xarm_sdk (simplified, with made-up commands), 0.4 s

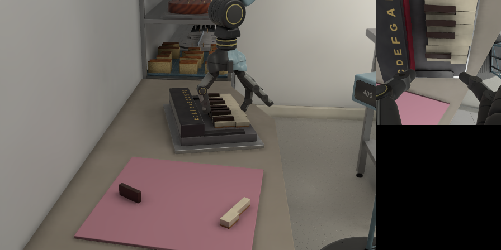R 494 -292 119, -2 1 -100, -96 28 2, 91, tips 0 -60 176, 30 125 156, 0 55 178, -30 125 157. Base. Camera 1117 880 610, -36 -85 -39, -92 39 0
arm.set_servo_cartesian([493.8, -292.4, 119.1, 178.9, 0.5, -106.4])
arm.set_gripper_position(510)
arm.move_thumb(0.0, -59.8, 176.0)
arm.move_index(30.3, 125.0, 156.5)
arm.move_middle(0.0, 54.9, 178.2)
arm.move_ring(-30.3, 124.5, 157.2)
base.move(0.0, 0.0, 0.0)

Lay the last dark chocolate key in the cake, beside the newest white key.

arm.set_servo_cartesian([589.5, -239.7, 122.0, 178.3, 0.5, -118.5])
arm.set_gripper_position(435)
arm.move_thumb(0.0, -55.1, 176.0)
arm.move_index(30.3, 124.9, 156.6)
arm.move_middle(0.0, 48.4, 178.2)
arm.move_ring(-30.3, 124.4, 157.3)
